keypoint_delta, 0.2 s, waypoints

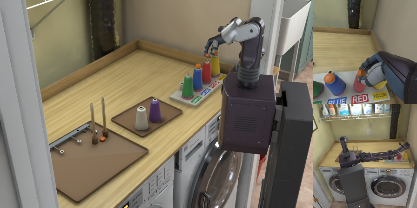R 251 884 1922, -39 86 -33, -47 12 87, 16, tips 12 23 104, 21 49 106, 5 53 104, -8 36 47, -18 35 43. Base. Camera 1054, 0 52 85, 100 0 0

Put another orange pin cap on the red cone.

R499505501493502513507498487t502511497i498491497m501497498r500500500l500500500 B500500500
